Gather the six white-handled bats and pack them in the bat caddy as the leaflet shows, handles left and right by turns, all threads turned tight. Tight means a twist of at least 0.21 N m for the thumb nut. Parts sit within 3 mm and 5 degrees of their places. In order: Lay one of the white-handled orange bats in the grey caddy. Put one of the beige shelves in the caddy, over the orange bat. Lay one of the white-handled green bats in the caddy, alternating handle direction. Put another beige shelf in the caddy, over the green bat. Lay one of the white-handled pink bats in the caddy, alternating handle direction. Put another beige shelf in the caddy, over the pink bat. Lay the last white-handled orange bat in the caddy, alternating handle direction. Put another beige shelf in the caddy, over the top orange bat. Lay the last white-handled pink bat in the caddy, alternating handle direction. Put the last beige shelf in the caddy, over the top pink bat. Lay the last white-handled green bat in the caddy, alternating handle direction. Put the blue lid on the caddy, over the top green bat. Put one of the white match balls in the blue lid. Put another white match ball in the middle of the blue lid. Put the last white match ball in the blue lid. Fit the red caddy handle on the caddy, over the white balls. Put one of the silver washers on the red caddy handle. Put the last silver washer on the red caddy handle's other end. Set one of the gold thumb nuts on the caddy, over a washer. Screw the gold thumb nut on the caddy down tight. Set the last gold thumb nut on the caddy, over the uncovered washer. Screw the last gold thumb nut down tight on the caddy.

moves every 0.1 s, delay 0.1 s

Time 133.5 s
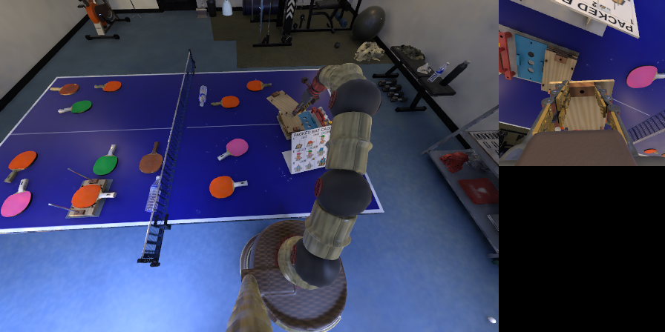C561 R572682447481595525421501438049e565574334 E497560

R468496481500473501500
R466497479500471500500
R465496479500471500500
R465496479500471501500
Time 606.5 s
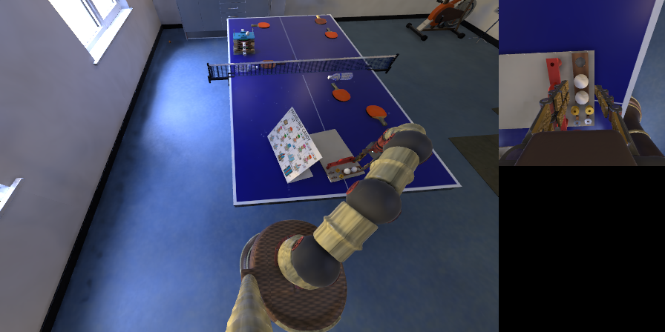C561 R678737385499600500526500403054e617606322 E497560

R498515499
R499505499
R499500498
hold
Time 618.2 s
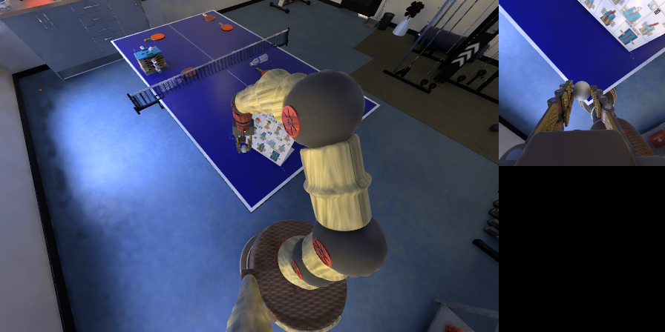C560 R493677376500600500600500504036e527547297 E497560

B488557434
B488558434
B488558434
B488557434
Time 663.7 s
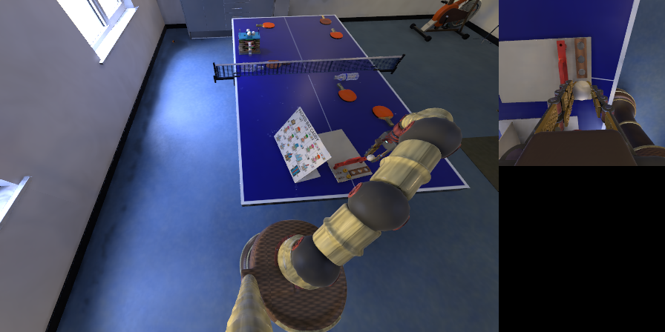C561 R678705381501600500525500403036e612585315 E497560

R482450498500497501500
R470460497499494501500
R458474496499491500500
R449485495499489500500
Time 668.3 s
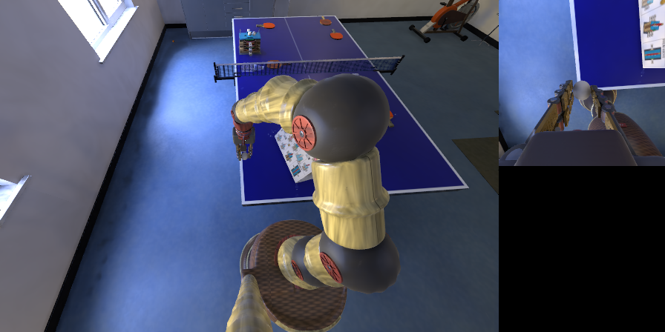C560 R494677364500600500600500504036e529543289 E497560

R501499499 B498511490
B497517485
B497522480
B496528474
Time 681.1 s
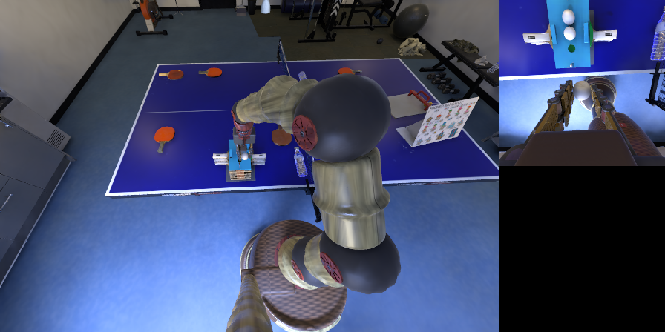C560 R494677365500600500600500504036e528543291 E497560

B533513500
B534514500
B532513500
B527511500
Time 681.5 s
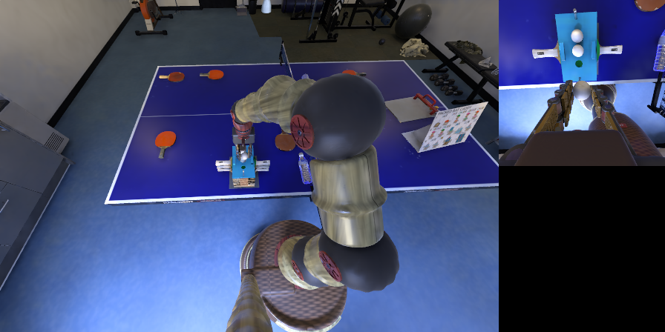C561 R494678364500600500600500504036e529543288 E497560

B520508500
B512505500
hold
hold
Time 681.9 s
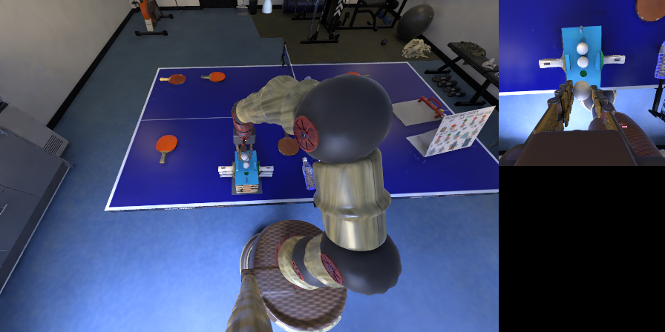C561 R494677363500600500600500504036e530543287 E497560

hold
hold
hold
hold
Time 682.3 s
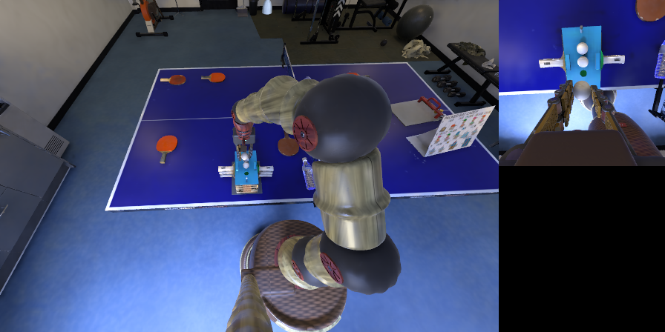C560 R494677364500600500600500504036e529543289 E497560

hold
hold
R502503498
R503511498
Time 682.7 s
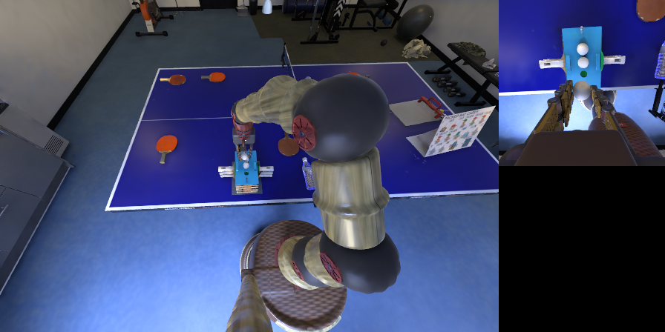C560 R494677364500600500600500504036e529543288 E497560

R504521497
R505529497
R505537496500499500500
R505540496
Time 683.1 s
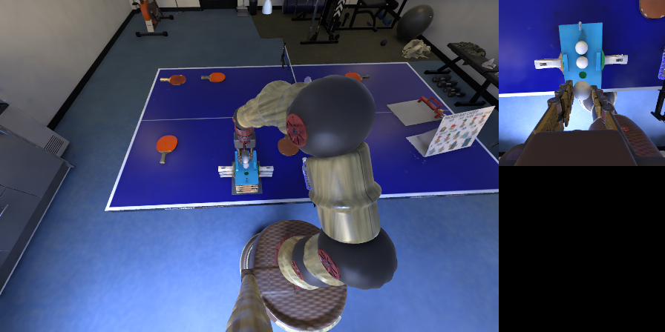C560 R495686364500600500600500504036e528546293 E497560

R503540497
R502537498
R502531498
R501523499
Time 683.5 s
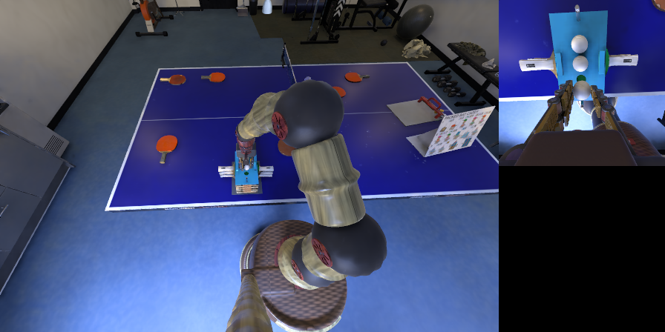C560 R496704363500600499600500505036e524554302 E497560

R501516499
R501509499
R501504498
hold
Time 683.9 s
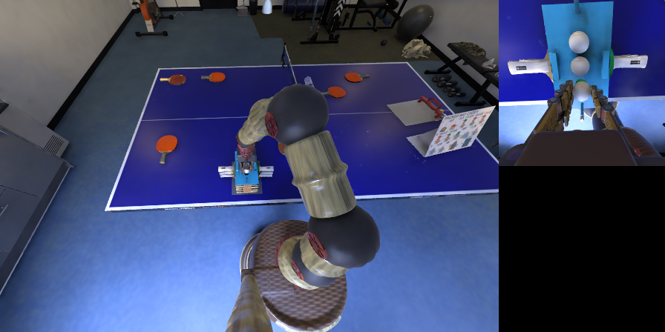C560 R496712363500600499600500505036e522558306 E497560

hold
hold
R501501500
R500504500
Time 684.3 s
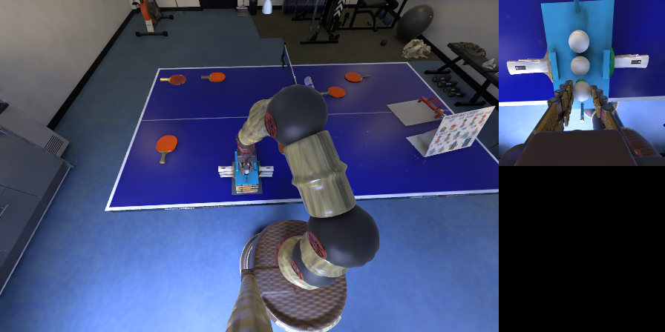C560 R496713363500600500600500505036e522558306 E497560

R500506499
R500507499500500500500
R501507499
R501505499
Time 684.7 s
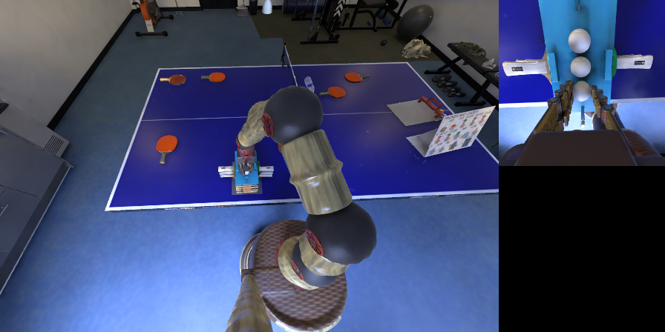C560 R496716363500600499600500505036e521560308 E497560

R501503500
R501502499
R501500499
hold
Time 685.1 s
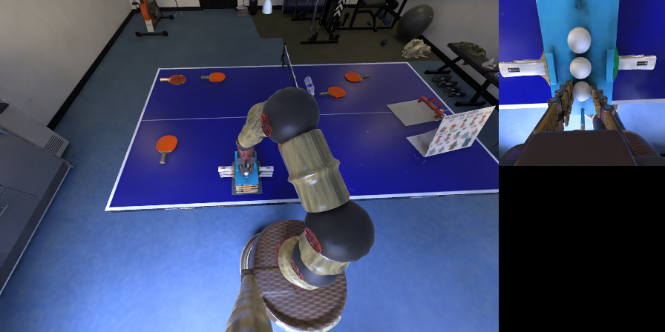C560 R496719363500600499600500505036e520562309 E497560

hold
R501498499500500500518
hold
hold
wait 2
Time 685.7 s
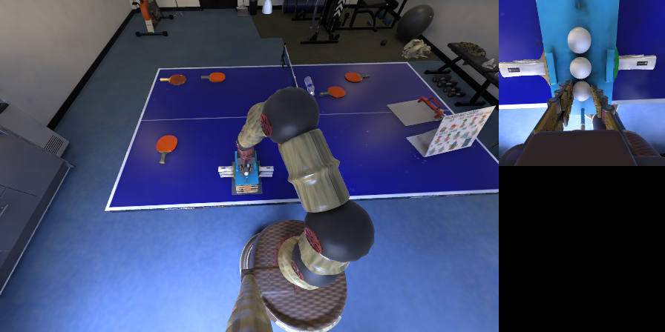C560 R496718363500600499600500505040e520562309 E497560

hold
hold
hold
R501495499
R501489499
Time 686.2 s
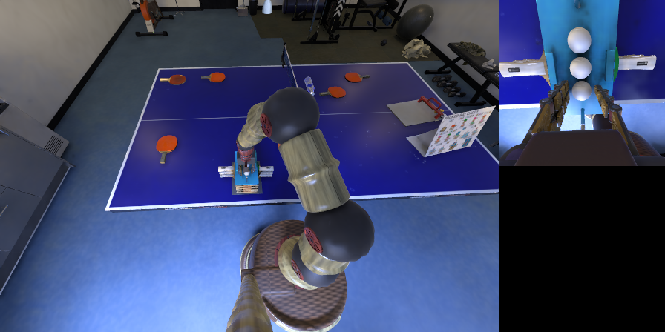C560 R496718363500600499600500505054e520562309 E497560

R501481499
R501474499
R501466499
R501458499
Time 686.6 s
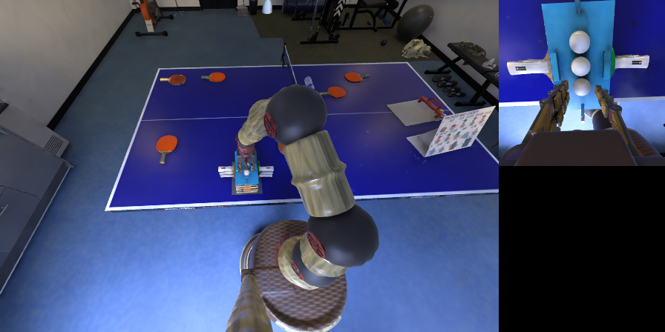C560 R496712363500600500600500505054e522558305 E497560

R503452500499501500500
R507449500499502500500
R516455501500503500482
R528466503500506499500
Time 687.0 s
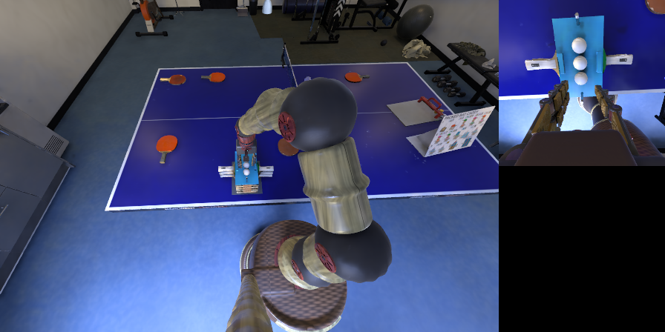C560 R497692363500600499600500504054e527548295 E497560

R540478505500509499500
R550489506501510500500
R555496506502511500500
R556498506502512499500
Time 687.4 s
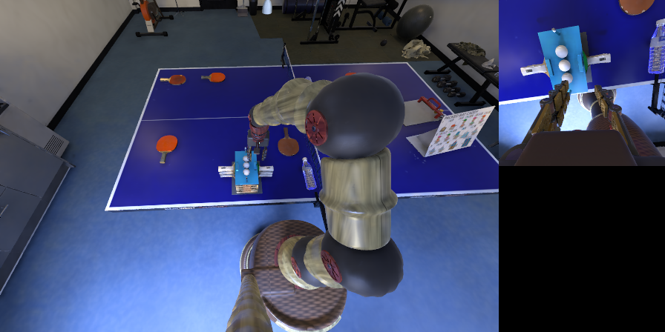C560 R512682365499600500600501493051e536543289 E497560

R555498506501512498500
R555498506501512498500
R556498507502512498500
R556498506502512499500
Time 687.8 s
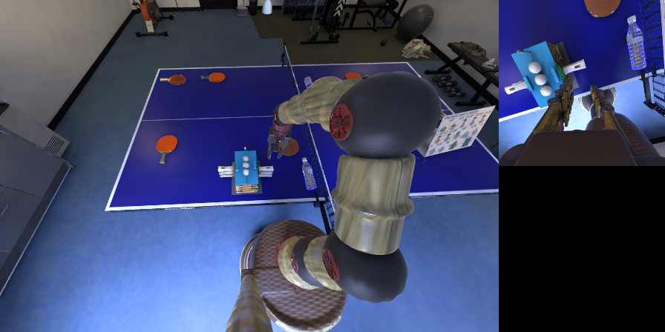C560 R535682369500600502597501475036e543542289 E497560

R556498506502511499500
R556498507501511498500
R556498507501512498500
R556498507502512498500
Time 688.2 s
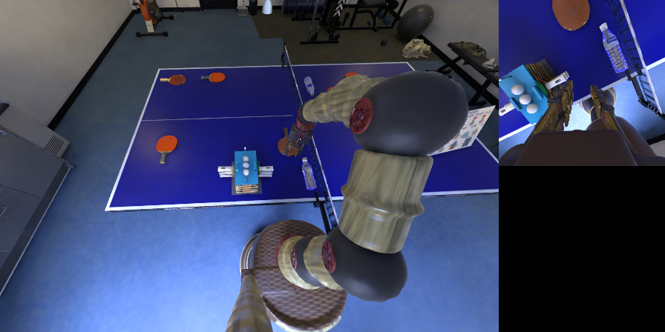C560 R558681372501600504591501459036e551543290 E497560

R556498506502512498500
R556497506501512498500
R556497507501512498500
R555498507501512498500
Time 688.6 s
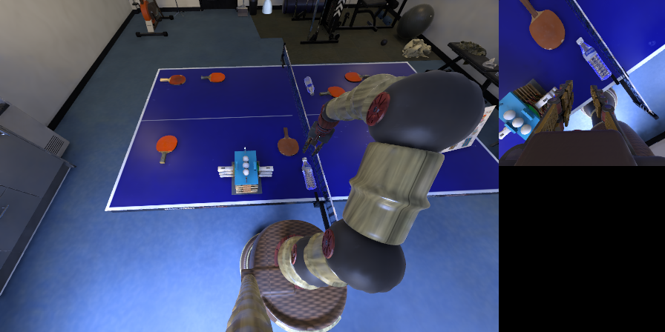C560 R582681375503600506582501443036e559544293 E497560

R555499506501512497500
R555498506501512497500
R555498506502512498500
R555498507502512498500
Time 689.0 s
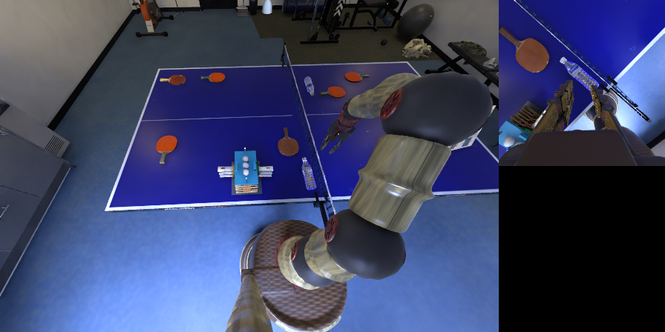C560 R605681378506600506571500430036e568548297 E497560

R554498506501512498500
R554498506501511497500
R554497507501511497500
R554497506501512497500
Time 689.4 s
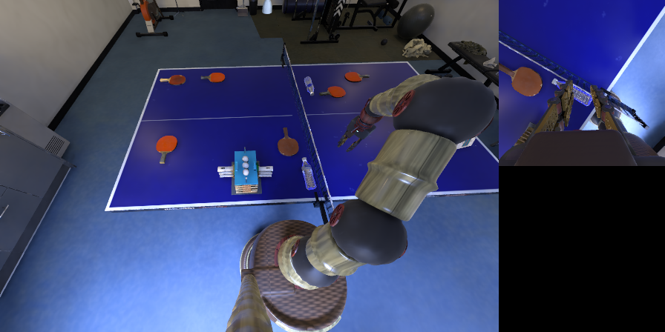C560 R629680381508599506558501418036e578552301 E497560

R554497506501512498500
R553497506501512498500
R553498506501512497500
R553498506501512497500
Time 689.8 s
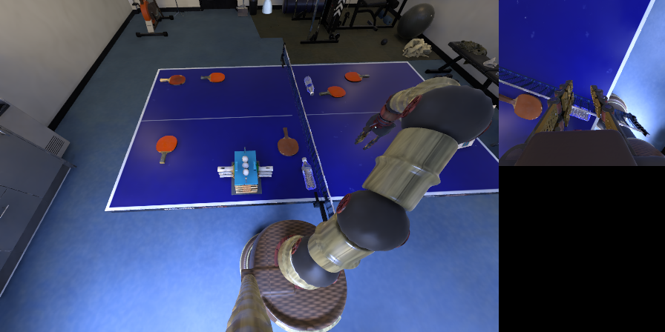C560 R652680384511599505543500410036e589560306 E497560

R550497506501511498500
R544497505501509498500
R533498503501507498500
R521498501501505498500
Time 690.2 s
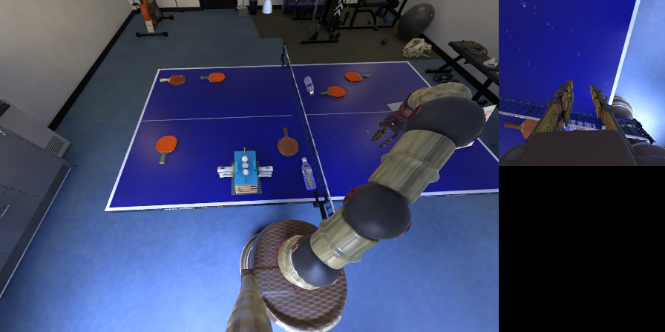C561 R673679387513599504528500404036e600569310 E497560

R511497501501503498500
hold
R499498499500500499500
hold
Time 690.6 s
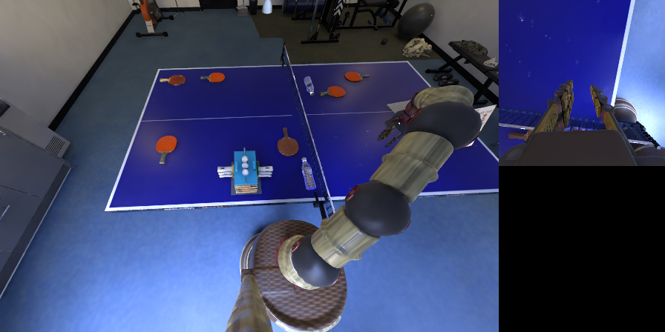C561 R680679388515599504522501403036e603572312 E497560

hold
hold
hold
R497497499
hold
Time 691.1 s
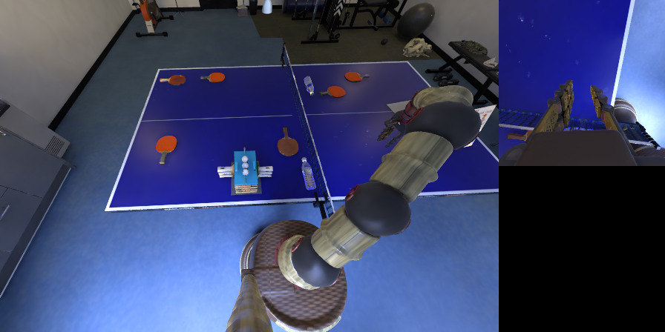C561 R680680388516599504523500403036e603572312 E497560

hold
hold
hold
B497499500
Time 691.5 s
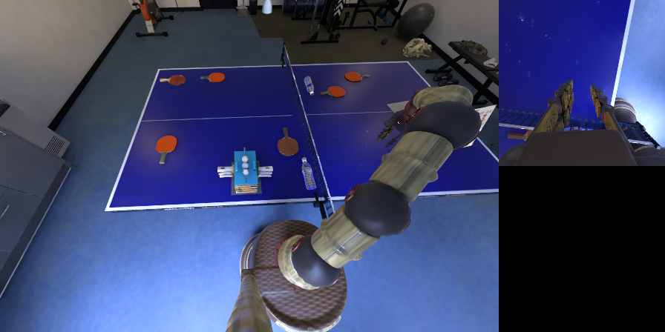C560 R679679388516599504523500403036e603572312 E497560

B488494500
R499498497 B475488500
B464484501
B458481501
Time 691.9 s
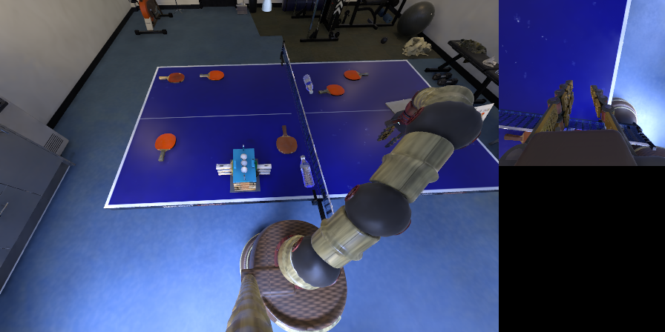C561 R680680386516599503523500403036e603571311 E497560

B457481500
B461483500
B470487500
B483492500
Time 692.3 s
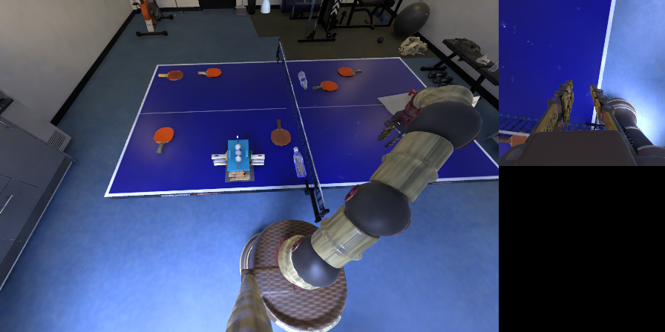C560 R679679389515599504522501403036e601572315 E497560

hold
B499497500
B499495501
B498492502
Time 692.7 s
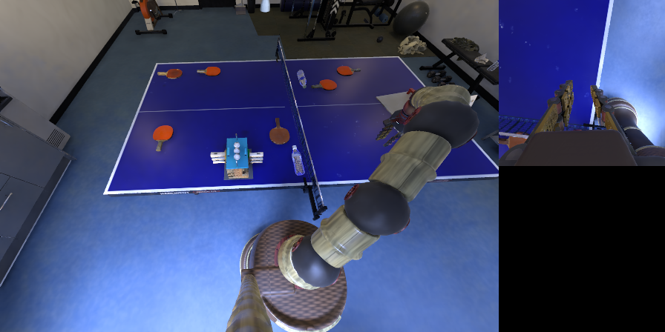C561 R679680389516599504523500403036e603572312 E497560

B497489503
B496487504
B496484504
B495481505
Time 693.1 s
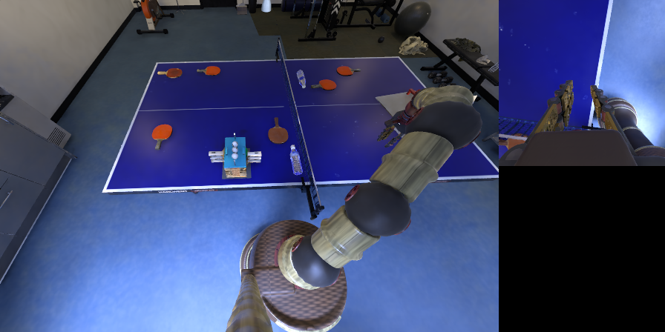C560 R680679388515599504522500403036e602572312 E497560

B494479505
B493476506
B493473507
B492471507
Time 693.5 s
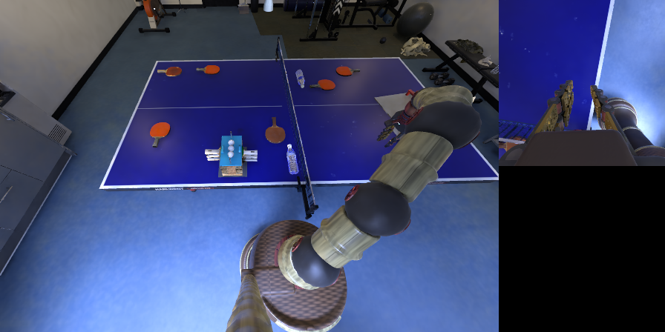C561 R680679388516599504523500403036e602572312 E497560

B491469507
B490467508
B490465509
B489462509
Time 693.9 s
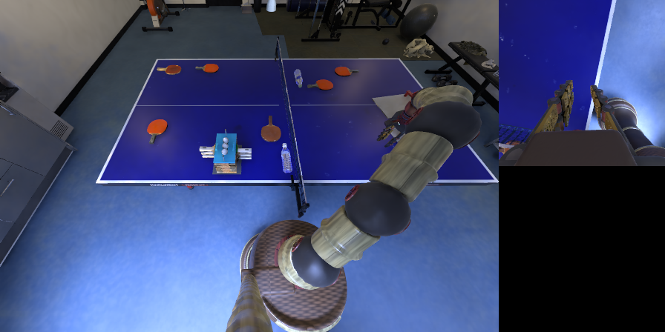C561 R680679388516599504523500403036e601572312 E497560

B488460510
B488458510
B488457511
B487455511
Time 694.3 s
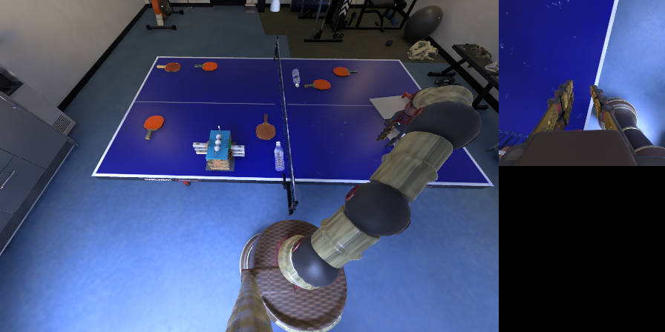C560 R680679388516599504523500403036e601572312 E497560

B487454511
B487452512
B486451512
B485450512
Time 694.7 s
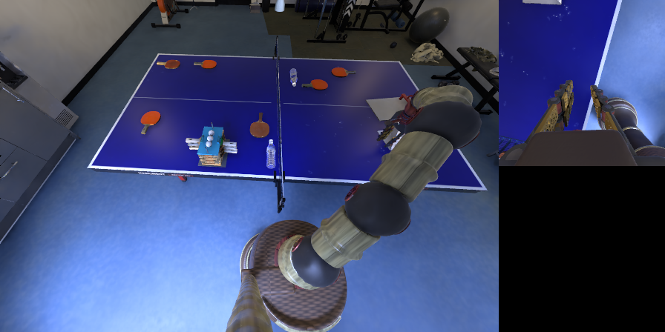C560 R680679388516599504523500403036e601572312 E497560

B485449513
B486447513
B485447513
B485447513
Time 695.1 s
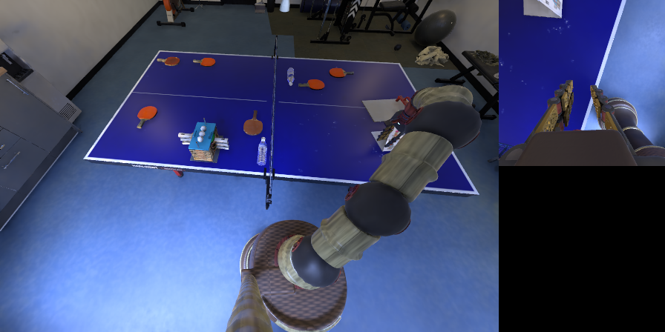C560 R680679388516599504523500403036e600572312 E497560

B485446513
B485445513
B484445514
B484446514
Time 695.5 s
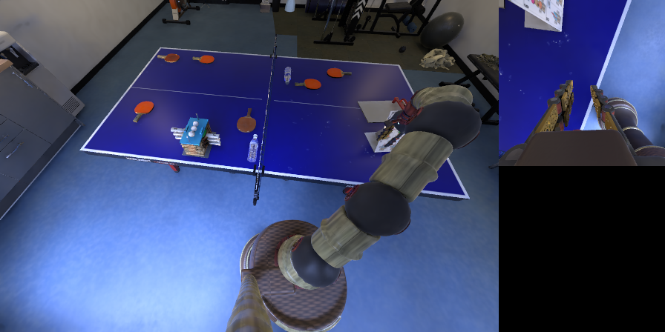C560 R679679388516599504523500403036e600572312 E497560

B485446513
B485446513
B485446513
B485447513
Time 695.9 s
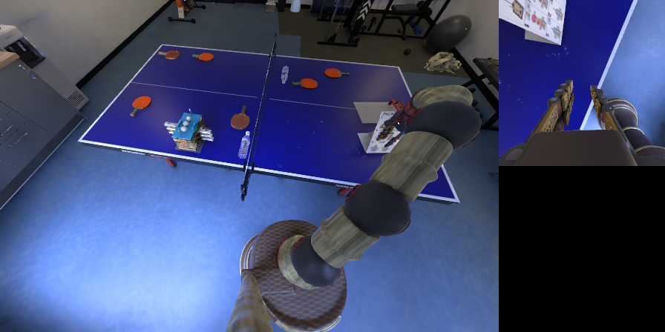C560 R679679388516599504523500403036e600572312 E497560

B485447513
B485448513
B486449513
B486450512
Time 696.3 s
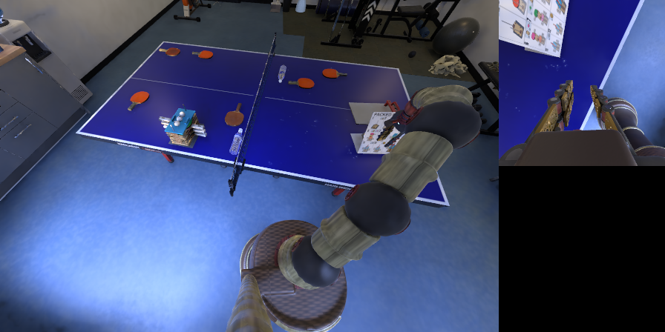C560 R679679388516599504523500403036e600572312 E497560

B486452512
B487453512
B487454511
B487456510
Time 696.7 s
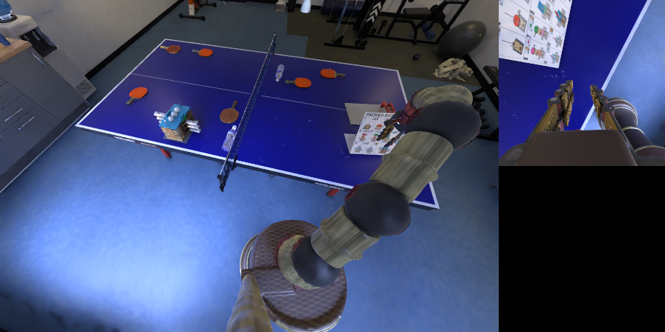C560 R679679388516599504523500403036e600572312 E497560

B488458510
B489460510
B489461510
B490463509
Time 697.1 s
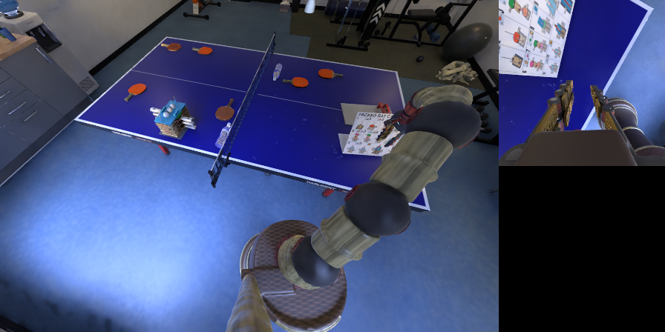C560 R679679388516599504523500403036e600572312 E497560

B490466508
B491468508
B491470508
B492473507
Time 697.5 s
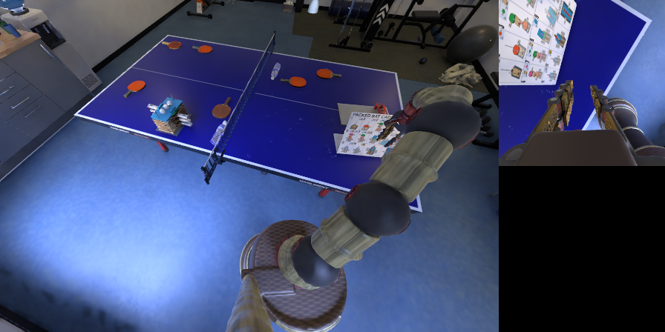C560 R679679388516599504523500403036e601572312 E497560

B493475506
B494477505
B494480505
B495483505
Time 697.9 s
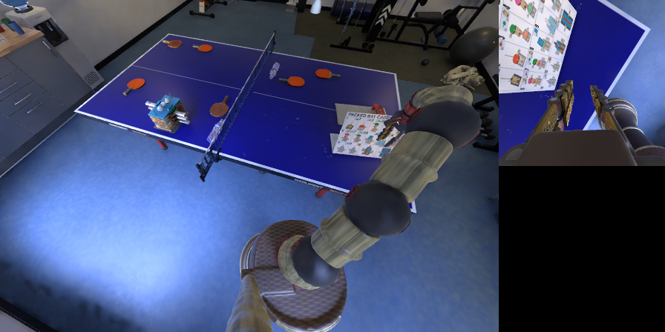C560 R679679388516599504523500403036e601572312 E497560

B496485504
B496488503
B497491502
B498494501
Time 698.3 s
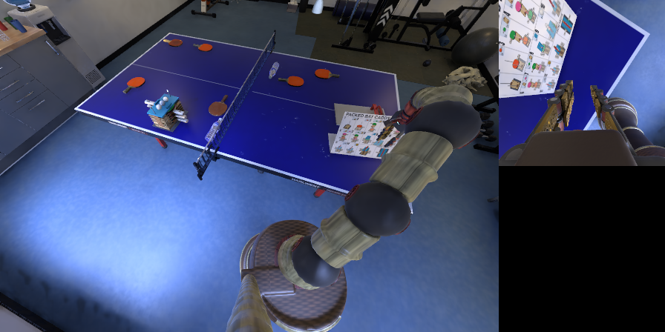C561 R679680388515599504523500403036e602572312 E497560

B499496501
hold
hold
hold
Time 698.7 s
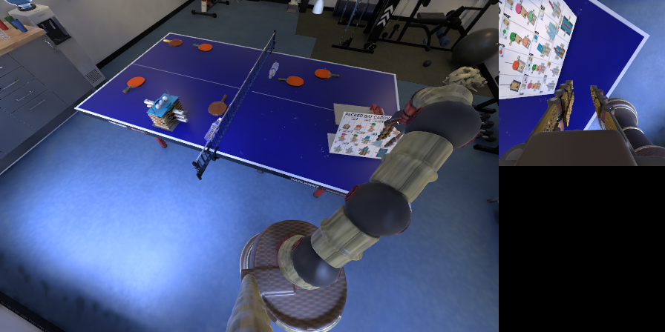C560 R679679388516599504523500403036e602572312 E497560

hold
hold
hold
B499498500
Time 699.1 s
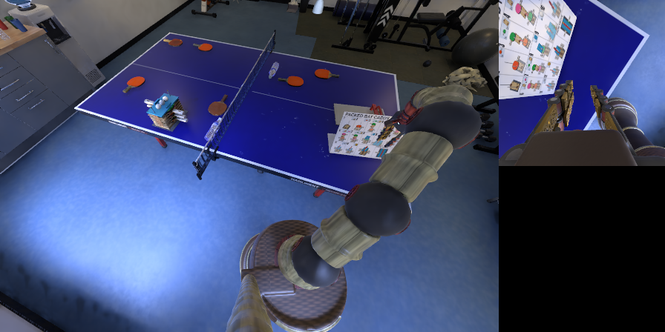C560 R679679388516599504523500403036e603572312 E497560

B499495501
B498492502
B497490503
B496487503
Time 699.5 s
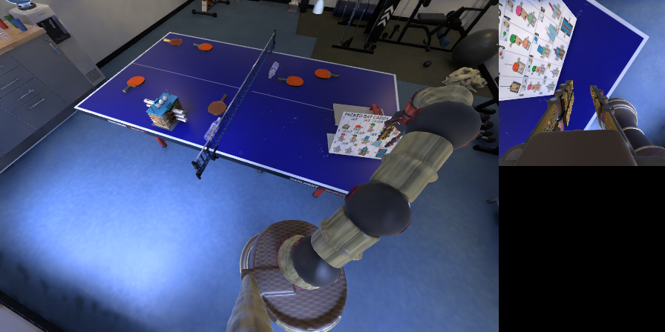C561 R680679388516599504523500403036e603572312 E497560

B495484504
B494481505
B494478505
B493476505
